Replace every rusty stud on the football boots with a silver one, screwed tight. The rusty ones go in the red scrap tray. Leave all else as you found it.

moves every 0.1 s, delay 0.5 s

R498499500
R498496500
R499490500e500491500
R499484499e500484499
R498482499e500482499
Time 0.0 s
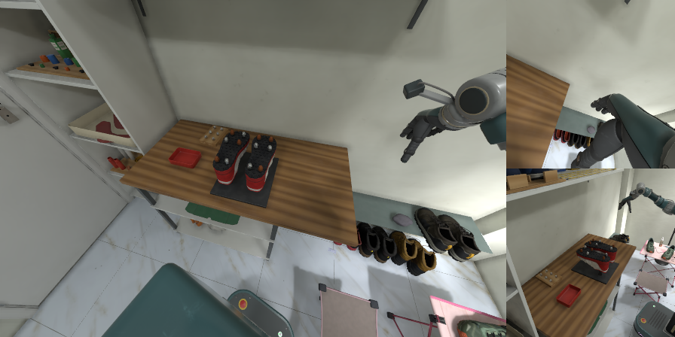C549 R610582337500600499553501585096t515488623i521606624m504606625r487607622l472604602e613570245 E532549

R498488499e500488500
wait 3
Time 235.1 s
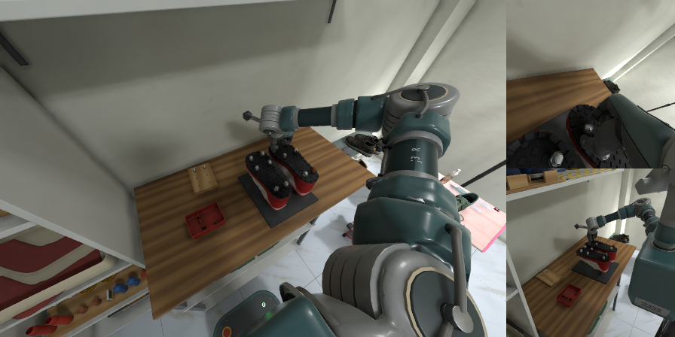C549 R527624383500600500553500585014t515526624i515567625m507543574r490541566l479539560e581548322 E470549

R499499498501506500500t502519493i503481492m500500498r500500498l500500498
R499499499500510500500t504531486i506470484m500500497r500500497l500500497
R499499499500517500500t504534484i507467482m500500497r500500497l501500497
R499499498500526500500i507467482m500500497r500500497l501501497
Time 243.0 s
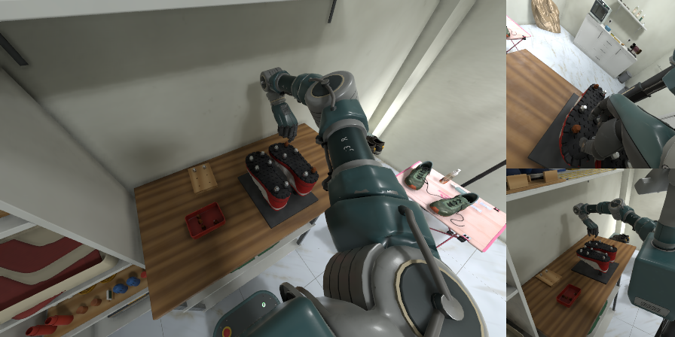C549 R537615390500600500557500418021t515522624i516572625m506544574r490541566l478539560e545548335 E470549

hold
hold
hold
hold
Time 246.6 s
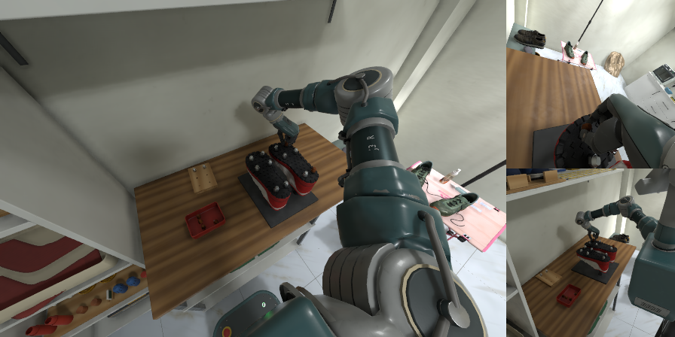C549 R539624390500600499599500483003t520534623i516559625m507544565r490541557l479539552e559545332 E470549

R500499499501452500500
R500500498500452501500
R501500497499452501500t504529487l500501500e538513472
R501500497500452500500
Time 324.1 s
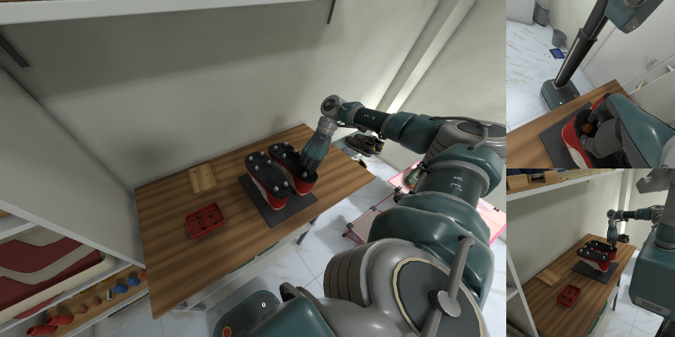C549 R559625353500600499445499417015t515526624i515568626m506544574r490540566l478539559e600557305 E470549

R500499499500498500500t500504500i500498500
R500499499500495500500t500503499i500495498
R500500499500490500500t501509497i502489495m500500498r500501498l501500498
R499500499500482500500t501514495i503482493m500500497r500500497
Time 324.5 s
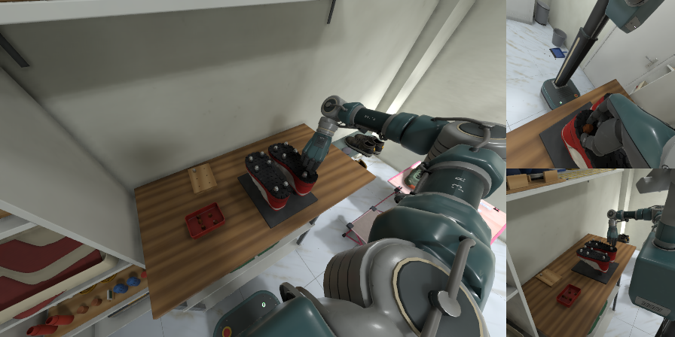C549 R559625353500600500445500417008t515530624i515562626m506544574r490540566l478539559e601557305 E470549

R499499499500473500500t501515495i503482493m500500497r500500497l501500497
R500499498500460499500m500500497r500500497
R500499498500448499500m500500497r500500497l501500498
R499499498500442500500m500500497r500500497l500500498
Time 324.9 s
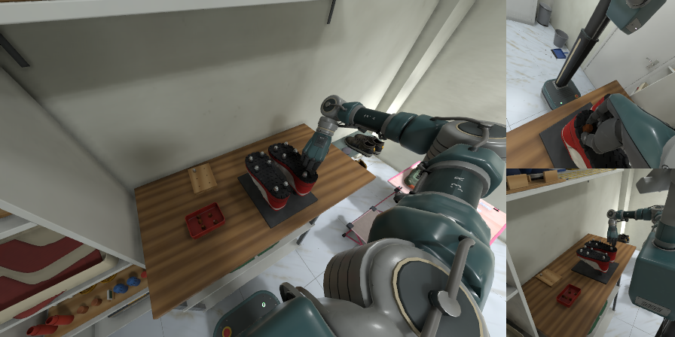C549 R559625353500600500446500416005t515532625i516560627m506544574r490540566l478539559e600557305 E470549

R500499498500441500500m500500497r500500497l500500498
R500499498500441500500
R500499498500441499500m500500497r500501497l500501498
R500499499500441500500
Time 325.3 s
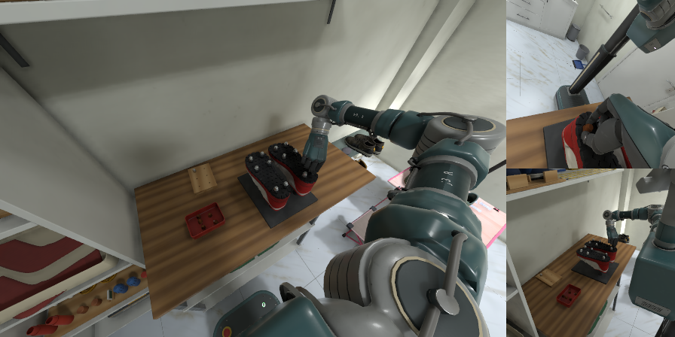C549 R559625353500600500481500402004t516533624i516559625m506544571r490540563l479539556e596556310 E470549

R500499498500441500500m500500497
R500499498500441500500r499501499l500501499
R500499498500441500500
R500499498500441500500
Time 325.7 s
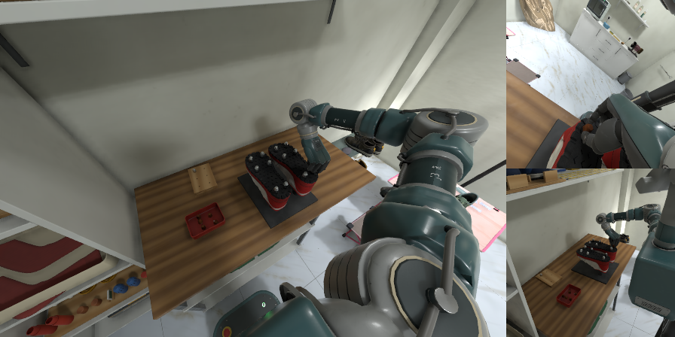C549 R560625352500600500558500419004t516533624i516559625m506544567r490540559l479539554e593556313 E470549

R500500498500441500500t500515495m500501499r500502499l500501499e532509456
R500500498500441500500
R500500498500444500500
R500499498501463500500
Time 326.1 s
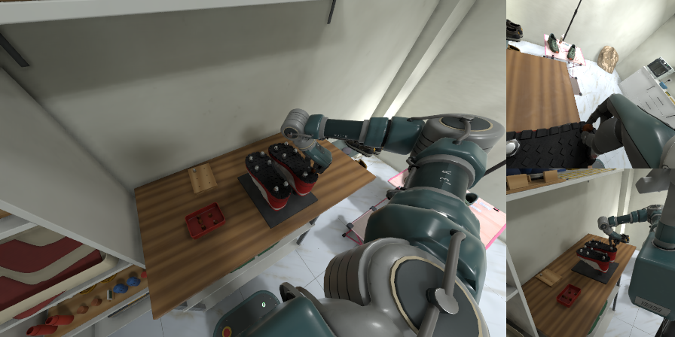C549 R560625352500600500599500488004t516533624i516559625m507544564r490541557l479540552e598556309 E470549

Re510513477
R500500498500498501500
Rt498514495
hold
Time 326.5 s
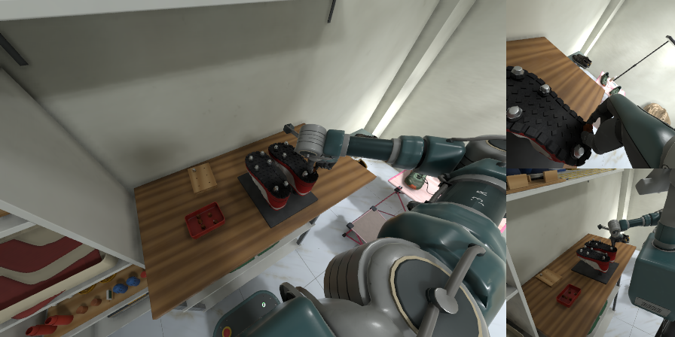C549 R560623353500600500576500565004t516533624i516559625m507545563r490543556l478542551e609558293 E470549

hold
R500500498t499507498i501491497
R500500498500503501500t501500500i500500501
R500500498500505500500t500499500i500501500
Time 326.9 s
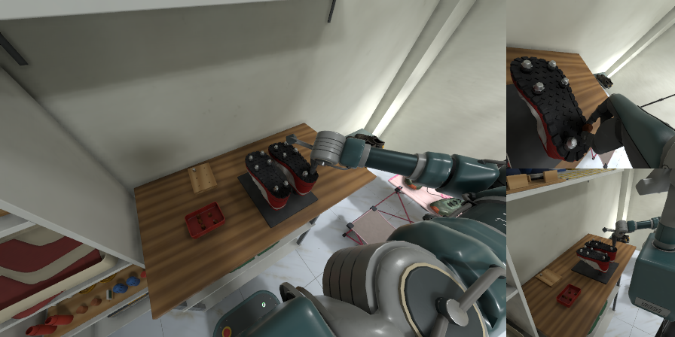C549 R560623353501600501551499586004t516533624i516559625m507545563r490543556l478542551e614562283 E470549

R500500498500510500500t500498500i500501499
R499500499499526500500t500498500i500501499
R499500499500543500500t500497500i500502500
R498499499500553500500t499496500i499506500m500499504r500499504l500499503
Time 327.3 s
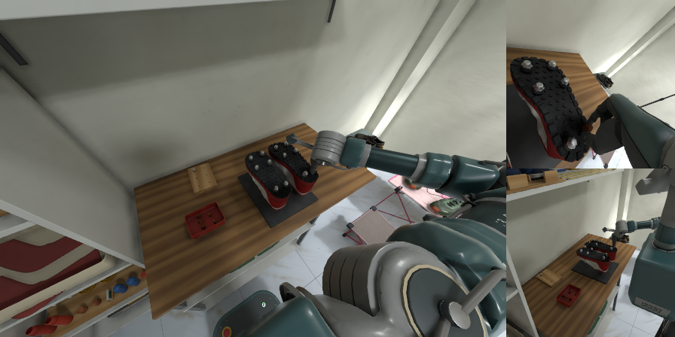C549 R560623353500600501551499586005t516533624i516559625m507545563r490543556l478542551e614562283 E470549

R498499499500555499500i499506500e470485543
R499498499500556499500i500504500m500499507r500498506l501498506
R499498499500556499500i500501500r500500504l501499503e472487531
R499499499500556500500m500501504r500501503l500500503
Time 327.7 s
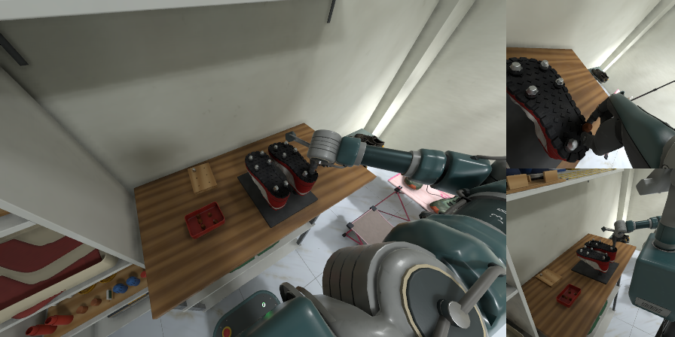C549 R560624353500600500565500576008t516530624i516562625m507545563r490543556l478542551e611561288 E470549

R499498500500555500500m500500502r500500502l500500502
R499499499500555500500m499500502
R499498499500555500500m499500502r500499501e491498507
R499499498500555500500m500500502r500499501l501500501
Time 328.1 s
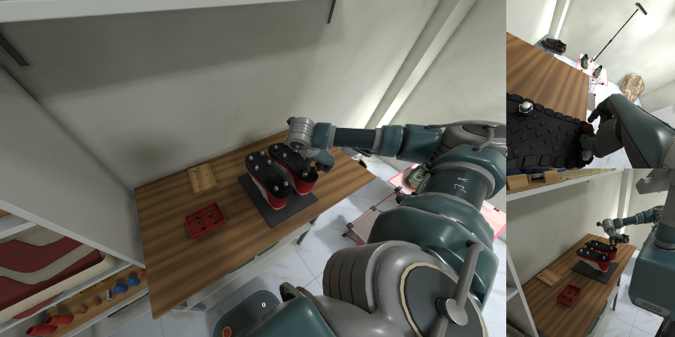C549 R560624353500600500599500512014t516527624i515568626m507544567r490541560l478540555e600556306 E470549

R499498499500555500500m500500502r500499501
R500499499500555500500r500499501
R500500499501555500500m500500501r500500501l500499501
R500500499501554500500
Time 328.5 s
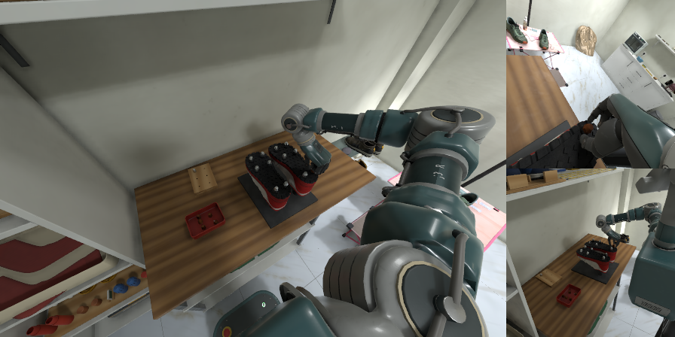C549 R560625353500600500579500439015t516527624i515568626m506544572r490541564l478540558e593554313 E470549

R500500498500551500500
R500499498500533501500
R500499498500514501500
hold
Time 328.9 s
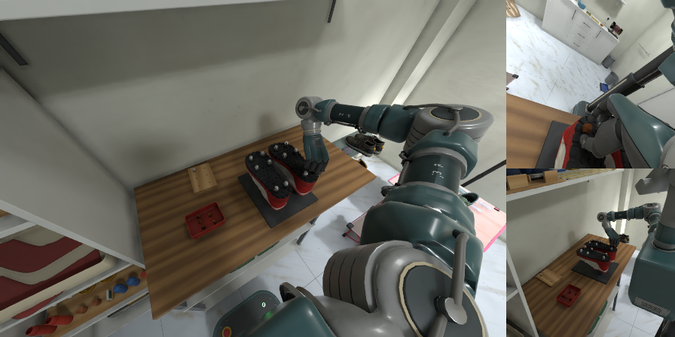C549 R559624353501600500514499401014t516527624i515568626m506544574r490540565l479540559e593554313 E470549

hold
hold
R500499498501503500500t499504500i500494500
R500499498501506500500
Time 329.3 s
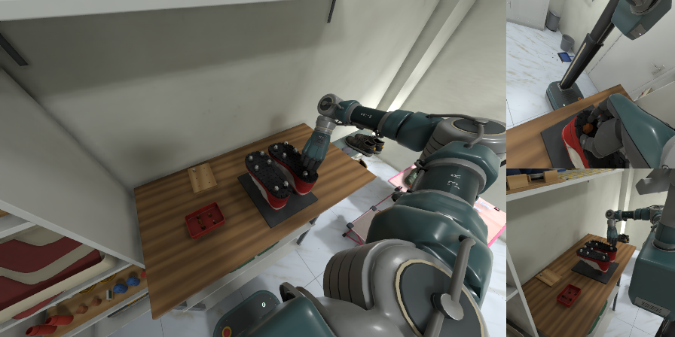C549 R559624353500600499450499413014t516527624i515568626m506544574r490540566l479539560e600556306 E470549

R500499499500506500500t500504500i501494500
R500500499500504499500t500503500i501494500
R499500499500501499500t500503500i500494500
R499499498500498500500t500503500i500499499
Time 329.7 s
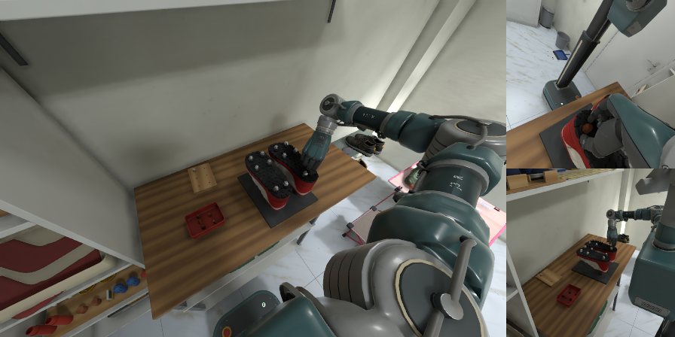C549 R559624353500600499448499414014t516527624i515568626m506544574r490540566l479539560e600556306 E470549

R500499499500495500500t500502499i500495498
R500500499500491500500t501508497i502489496m500500498r500500498l500501498
R499499499500483500500t501514496i503483495m500500497r500500497l501500497
R499499498500473500500t501515496i503481494m500500497r500500497l501500497e487495514
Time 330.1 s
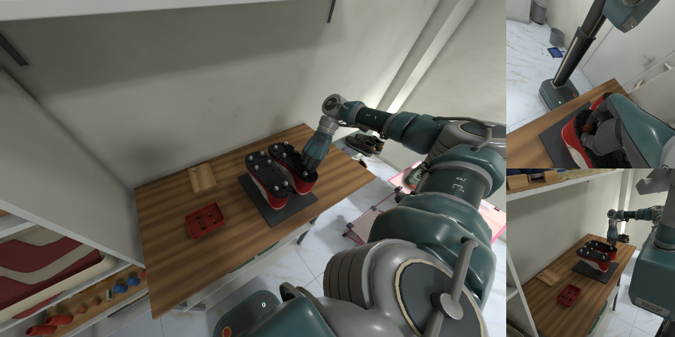C549 R559624353500600500442500418007t515531624i516561626m506544574r490540566l479539560e601556305 E470549

R500499499501462500500m500500497r500500497l501501497
R500499499501453500500t501514495m500500497r500500497l501500497
R500499499500449500500m500500497r500500497l500500498e484495514
R500499499500447500500i503482493m500500497r500500497l500500498
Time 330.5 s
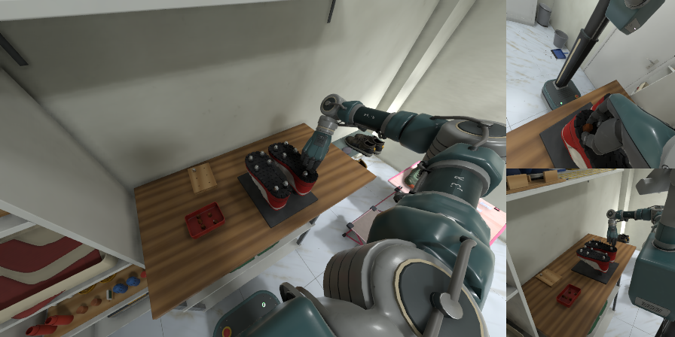C549 R559624353500600499448500415005t515533624i516560626m506544574r490540565l479539559e600556306 E470549

R500499499500447500500
R500499499500447499500m500500497r500501498l500501498
R499499499500447499500
R499499499500447500500t501515495m500500497r499501498
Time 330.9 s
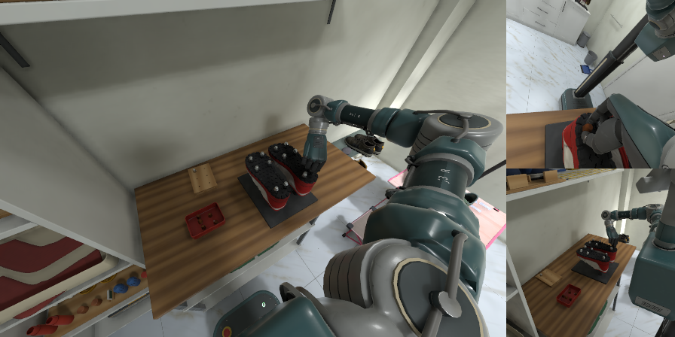C549 R559625353500600500494500400004t515533624i516559626m506544570r490540561l479540555e595556311 E470549

R500499499500447500500e511498488
R500499499501448500500m500501498r500501499l500501499
R499499499501448500500
R499500499500448500500
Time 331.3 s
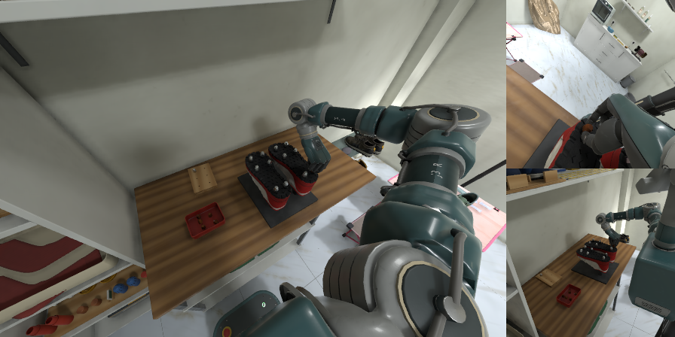C549 R560624353500600500562500422004t515533624i516559626m507544567r490540558l479540553e592554314 E470549

R499500499500447500500r499501499
R499500499500447501500
R500500498500447501500
R500500498500451500500
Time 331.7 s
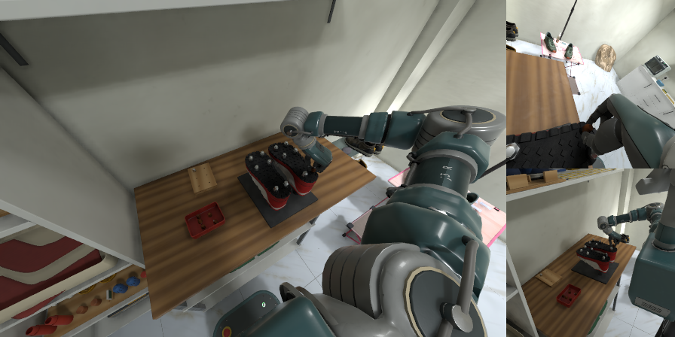C549 R560624353500600500599500484004t515533624i516558626m507545564r490541557l478541552e596553310 E470549

R500500498501468500500
R499500498500487500500
R499500498500498500500
hold
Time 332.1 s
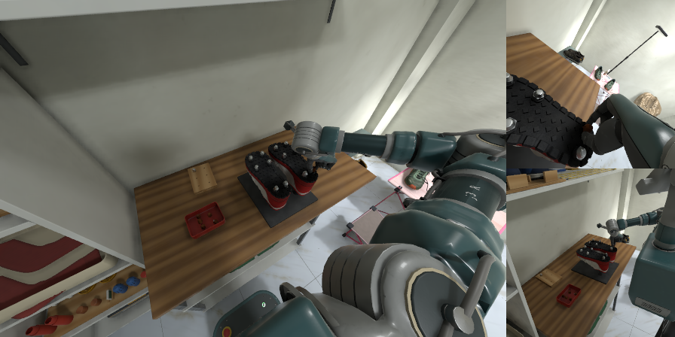C549 R559623353500600500584500554005t515533624i516558626m507545563r490542556l478542551e607558297 E470549

hold
Rt500508498i501491497
R499500498499502500500t500499500i500499500
R499500498500505500500i500501500
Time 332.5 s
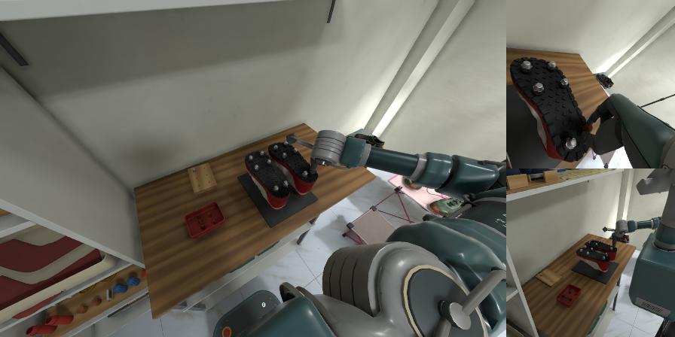C549 R559623353500600501551499586005t516533624i516559626m507545563r489542556l478542551e613562283 E470549

R500500499500510500500t500498500i500501500
R500500498500527500500t500498500i500501499
R499500499500546500500t500497500i500502499
R498499499500557500500t500495500i499508499m500498503r500500503l500500502
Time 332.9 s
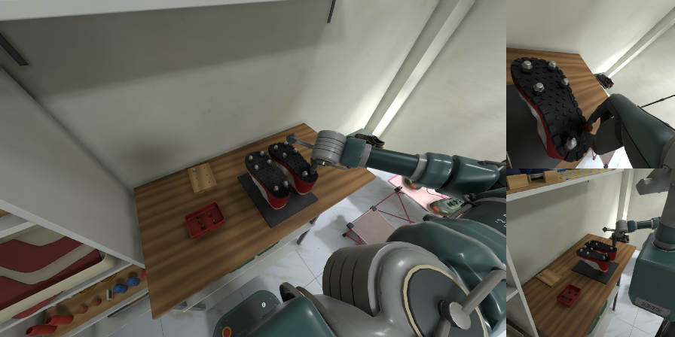C549 R559623353500600501551499586005t515532624i516559626m507545563r489542556l478542551e613562283 E470549

R498499500500560499500t500497500m500499503r500499504l500499503
R499498499500560499500i500504500m500499507r500498507l501497504
R499498499500559499500m500500505l501498505
R499498499500559500500i500499500r500500504l500500503
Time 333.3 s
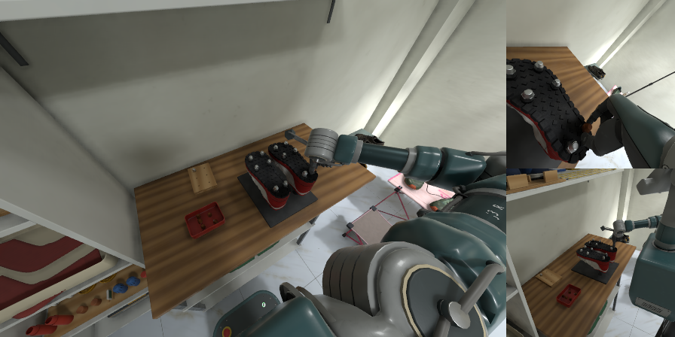C549 R559623353500600500571500570009t515530624i515562626m507545563r489542556l478542551e611561288 E470549

R499499499500560500500m500500502r500500502l500501503
R499499499500559500500m500500502r500500502l500500502
R499499499500559500500m499500502
R499499499500559500500m499500502
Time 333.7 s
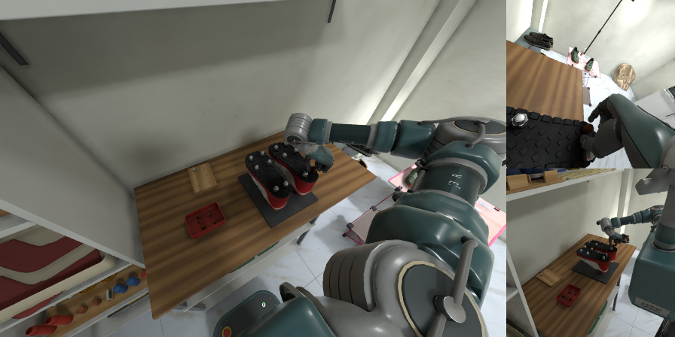C549 R560624353500600501600500496015t515526624i515569625m507544569r490541562l478539555e600556306 E470549

R500499498500559500500m500500502r500500501l501500501
R500499499500559500500m500500502
R501499499501559500500
R500500499501558500500
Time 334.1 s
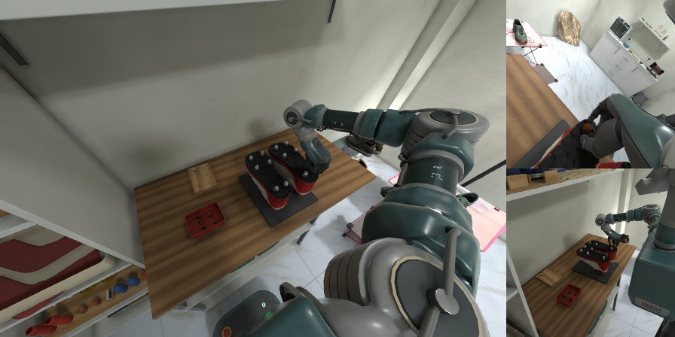C549 R559623353500600500565500424015t515526624i515568625m507543572r490540565l478539559e593556313 E470549

R500499498501558500500
R500499498501559501500
R501499498501559500500
R501500498501559500500
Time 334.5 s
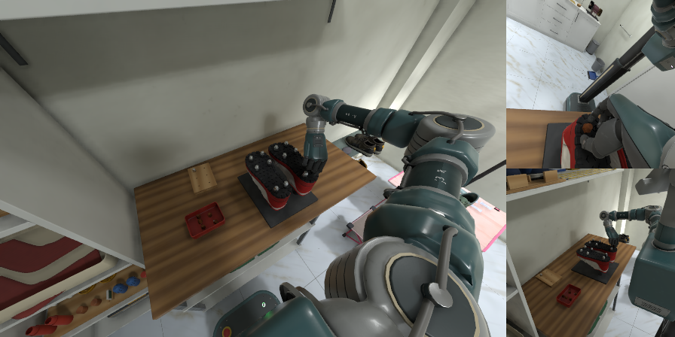C549 R559623353501600499487500401015t515526624i515568625m506543574r490540566l479539560e595557311 E470549

R499500498501555500500
R499500498501536501500
R499499498501515501500
hold
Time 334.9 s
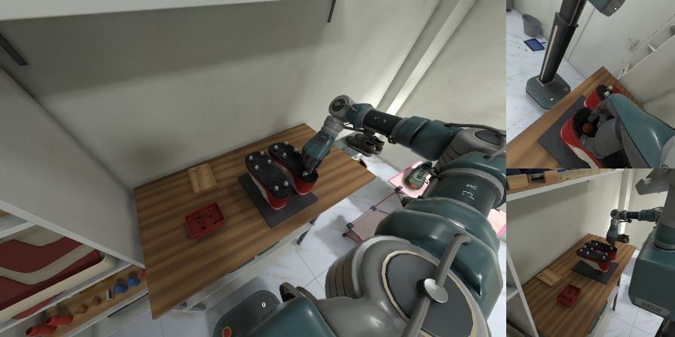C549 R559623353501600499419500442014t515526624i515568625m506543574r490540566l479539560e604558300 E470549

hold
hold
hold
hold
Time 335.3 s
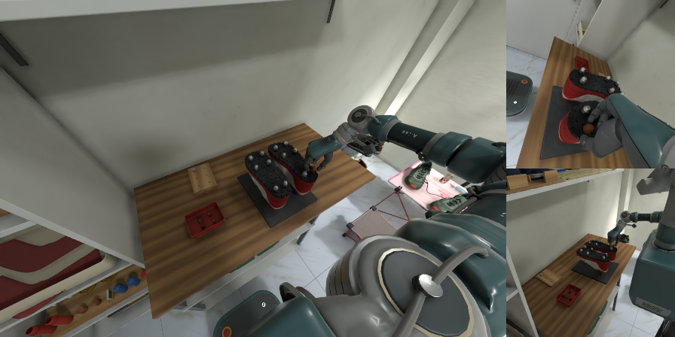C549 R559623353500600499400500500014t515526624i515568625m506543574r490540566l479539560e613557285 E470549

R499500499
hold
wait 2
R499499498500503499500t500504500i500496500
R499499498500506499500
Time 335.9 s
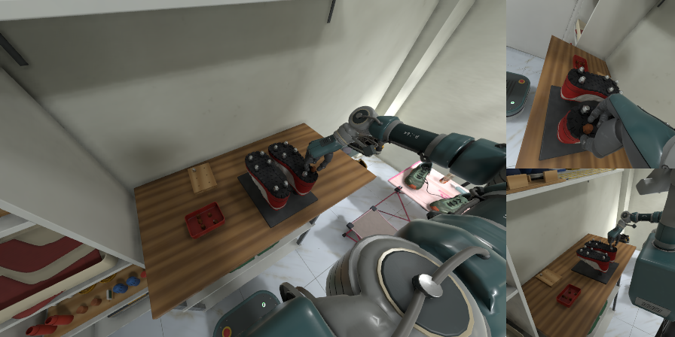C549 R559623353500600500400500501014t515526624i515568625m506543574r490540566l479539560e613557284 E470549

R500499499500506500500i500496500
R500499499t500503500i500496500
Ri500496500
R499499498500499500500t500503500i501496500
R499499499500495500500t500499500i501496500
R499499499500490500500t500499500i500499500
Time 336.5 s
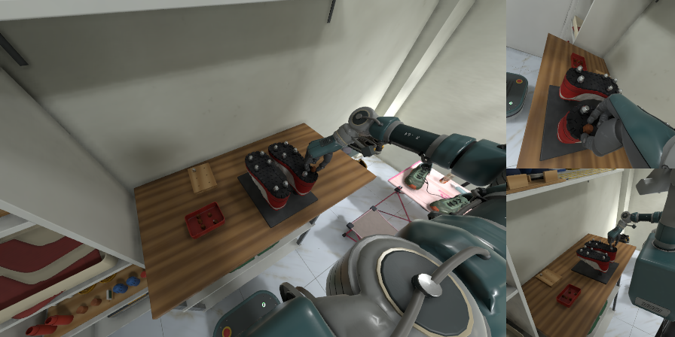C549 R559623353500600499400500506010t515530624i515565625m506543574r490540566l479539560e614557283 E470549

R499499499501482500500t501506498i501494498m500500499r500500499l500500499
R499500499501474500500t501513497i502488496m500500497r500500497l500500497
R499500499500463500500t501516495i502485494
R499499499500454500500m500500497r500500497l501500497
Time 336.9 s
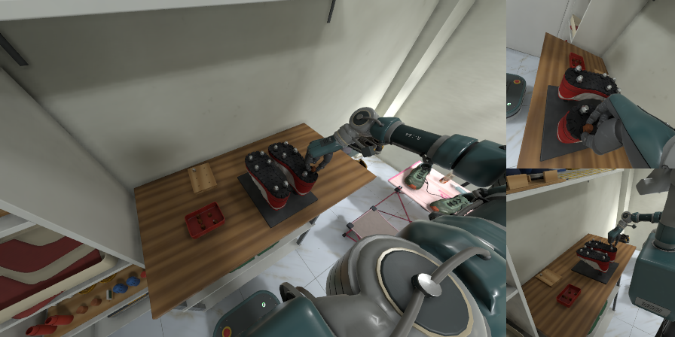C549 R559623353500600499400500506006t515531624i516561626m506543574r490540566l479539560e614556283 E470549

R499499499500448500500t501515495i503485494m500500497r500500497
R499499499500447500500m500500497l501501498
R499499499500447499500m500500497r500500497l500501498
R500498498500448499500
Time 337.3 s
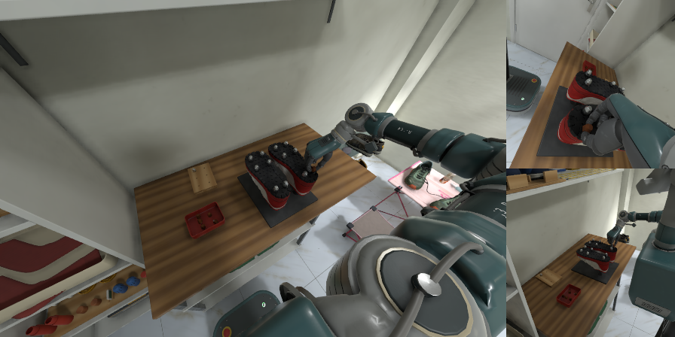C549 R559623353500600500402500478004t516532624i516559625m506543572r490540564l479539558e611557288 E470549

R500498499500448499500i501484494m500500497r500501497l500500498e479499524
R500499499500447499500
R499498499500447499500m500500497r500501498l500501498
R499499499500447500500
